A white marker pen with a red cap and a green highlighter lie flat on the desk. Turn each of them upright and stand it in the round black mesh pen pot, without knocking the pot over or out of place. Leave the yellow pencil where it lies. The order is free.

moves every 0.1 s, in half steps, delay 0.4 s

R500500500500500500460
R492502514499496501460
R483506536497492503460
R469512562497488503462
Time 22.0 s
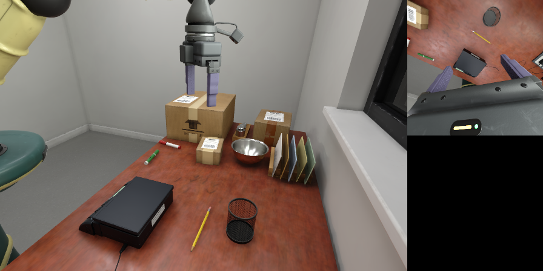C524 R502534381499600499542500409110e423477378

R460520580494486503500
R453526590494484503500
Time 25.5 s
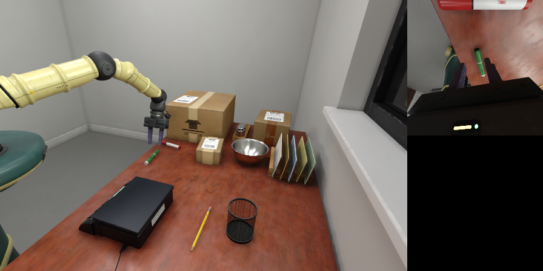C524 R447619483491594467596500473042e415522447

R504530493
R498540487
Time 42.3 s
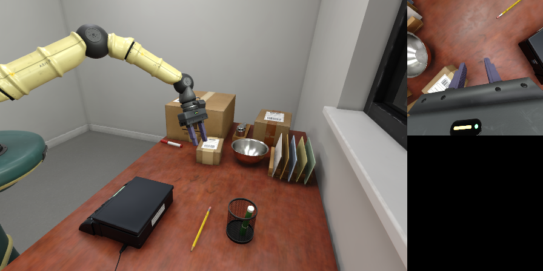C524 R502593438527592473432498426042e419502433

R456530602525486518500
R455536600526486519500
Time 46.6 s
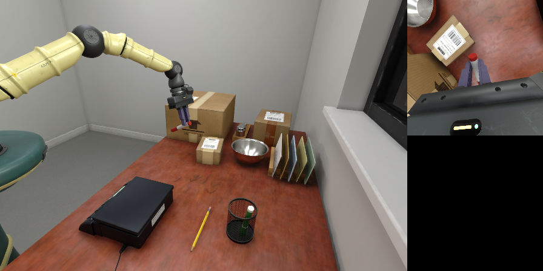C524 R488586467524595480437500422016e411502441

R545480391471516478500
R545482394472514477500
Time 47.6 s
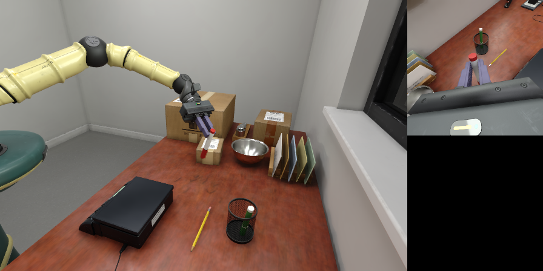C524 R512573410544555429417495444016e413512445

R512498470488504492500
hold
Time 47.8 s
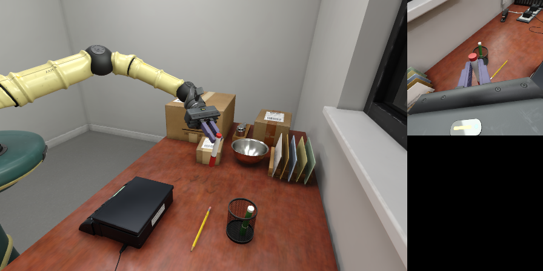C524 R517572398545543422414497449016e417519444

R499500499
hold
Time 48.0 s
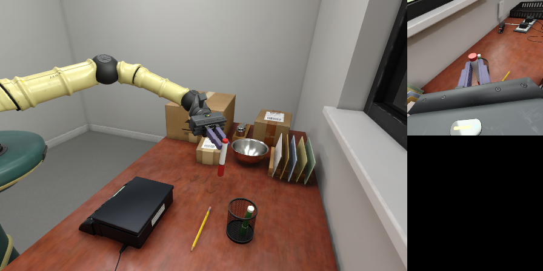C524 R521572389544533416411499454016e421526442

R501498496
R512500476
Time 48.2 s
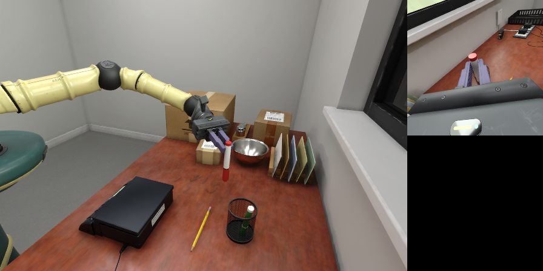C524 R522571385543527414411500455016e423530442

R521500454499500499500
R527502443
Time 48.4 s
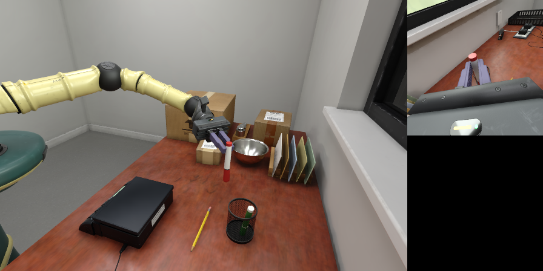C524 R522572385543527414411500455016e423530442

R527504443499500499500
R525514447
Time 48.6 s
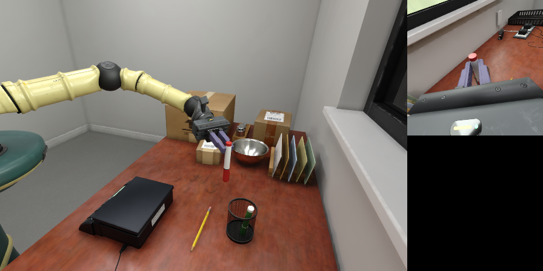C524 R522571384543527414411500455016e423530441

R520530456497500500500
R512554476
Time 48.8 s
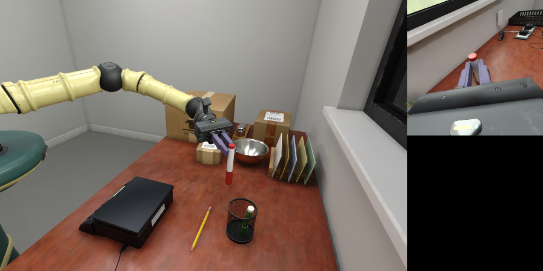C524 R525572380543527414411500455015e425531439

R504572493
R499582501
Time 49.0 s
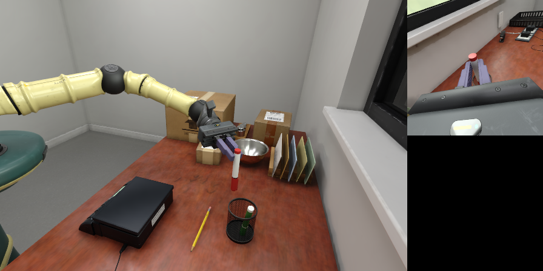C524 R528572373543526414410500455016e428532435

R499582501
R499572501
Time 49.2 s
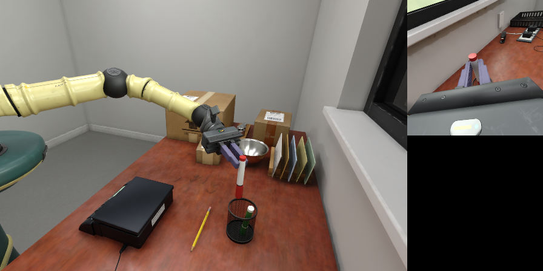C524 R530575368543525413410500456016e431535432

R499558501
R500540503
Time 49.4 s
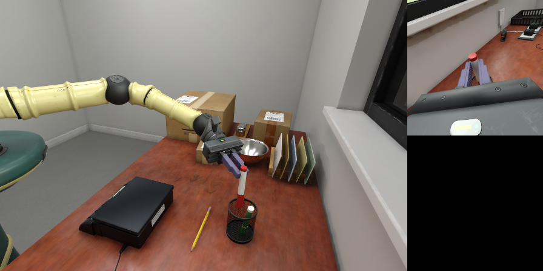C524 R530583367543525413410500455016e433541431

R500524500
hold
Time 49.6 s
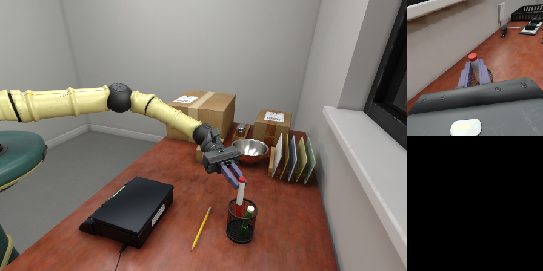C524 R530592368543525413410500456016e433548430

hold
hold
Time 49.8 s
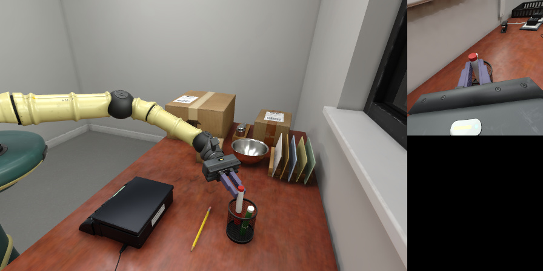C524 R530599368543525413410500456016e434552429

hold
hold
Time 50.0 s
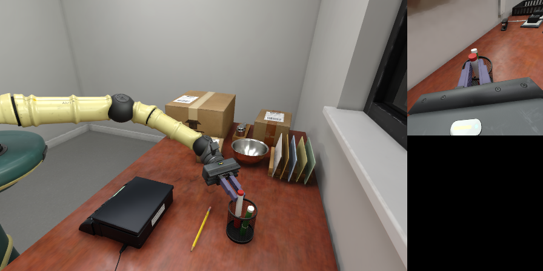C524 R530602368543525413410500456016e434555429

hold
R500498500
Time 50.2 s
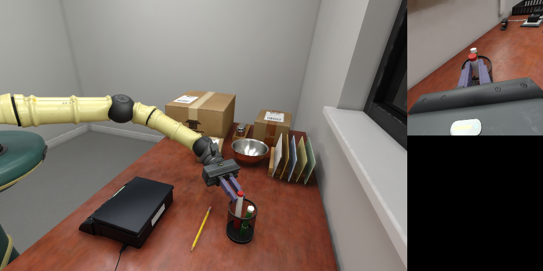C524 R530602368543525413410500455015e434555429

hold
hold
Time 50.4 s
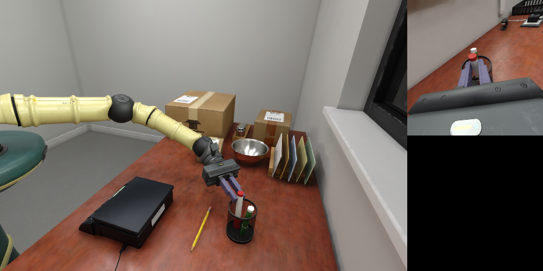C524 R530602368543525413410500455015e434555429

R500498500500500500516
hold
hold
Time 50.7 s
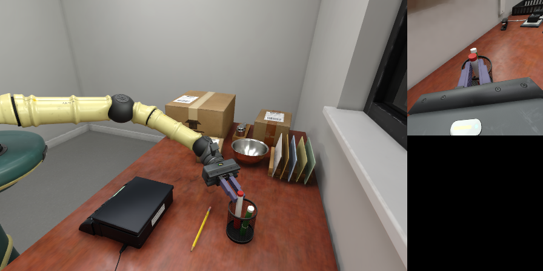C524 R530602368543525413410500455015e434555429

hold
R497498503
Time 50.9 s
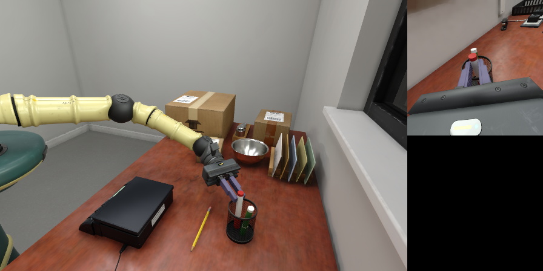C524 R530602368543525413410500455015e434555429

R489484520
R480466539
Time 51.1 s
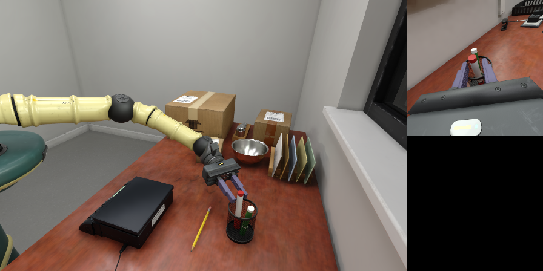C524 R530602368543525413410500455031e434554429

R473450552
R472442553500502500535
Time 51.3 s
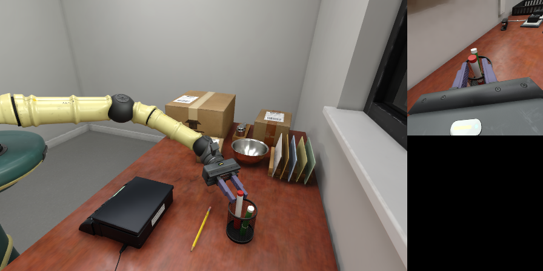C524 R530602368543525413410500455031e434554429

R473436552
R477436545
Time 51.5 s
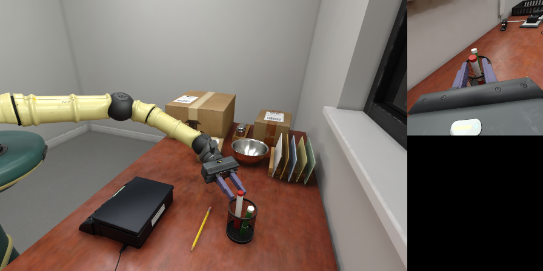C524 R529599371543525413411500455031e433553430

R485458524
R495484506
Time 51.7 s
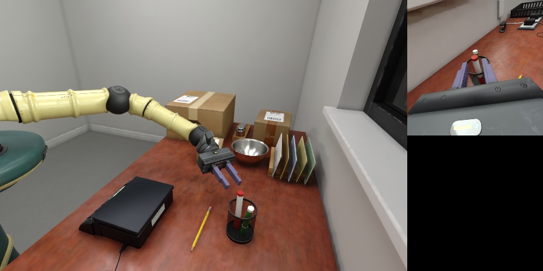C524 R526594376543525413411500455033e430549435

hold
R502500504
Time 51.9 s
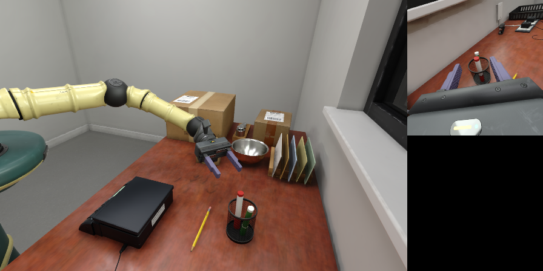C524 R523587382543525413410500456067e426544439

hold
hold
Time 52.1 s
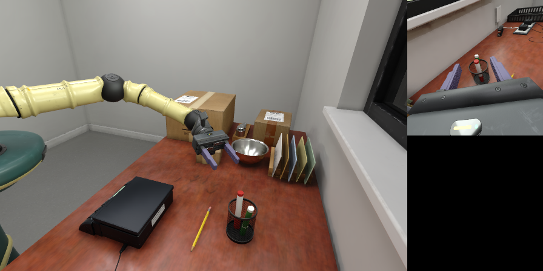C524 R522583383542525413410500456066e424540441

hold
hold
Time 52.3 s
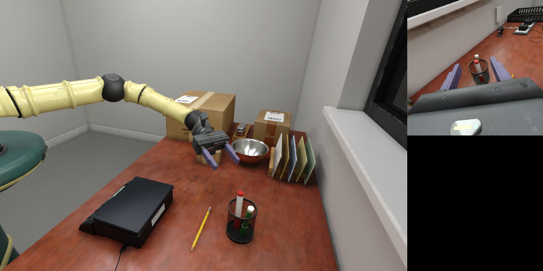C524 R522583384542525413410500456066e424540441

hold
R498500493
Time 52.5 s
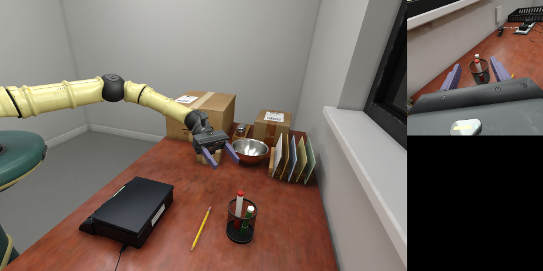C524 R522583384543525413410500456066e424540441

hold
hold
R500498500
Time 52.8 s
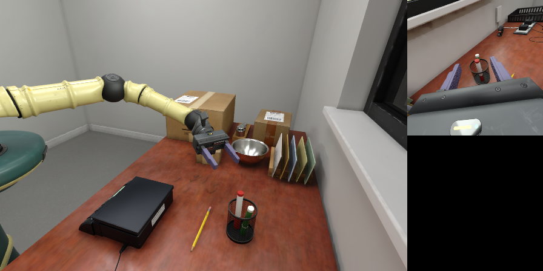C524 R522583384543525413410500456066e424540442

hold
hold
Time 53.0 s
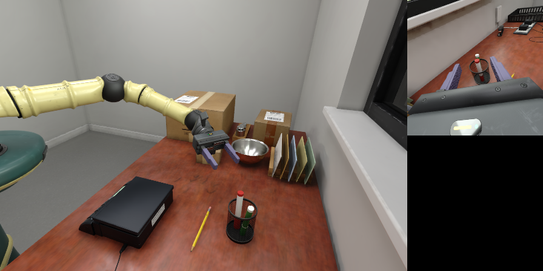C524 R522583384543525413410500456066e424540442

hold
hold
hold
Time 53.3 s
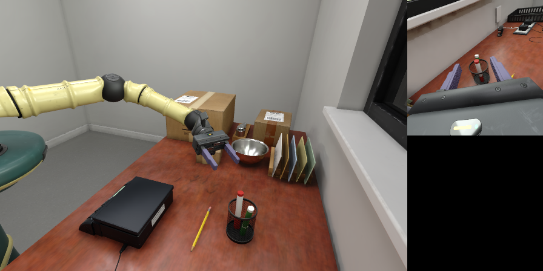C524 R522583384543525413410500456066e424540442

hold
hold
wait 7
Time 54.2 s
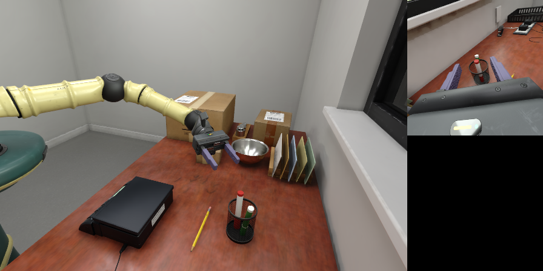C524 R522583384543525413410500456066e424540442

hold
R501500499
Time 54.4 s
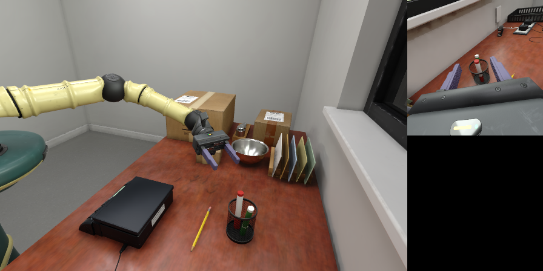C524 R522583383542525413410500456066e424540442

hold
hold
hold
R500500500
done
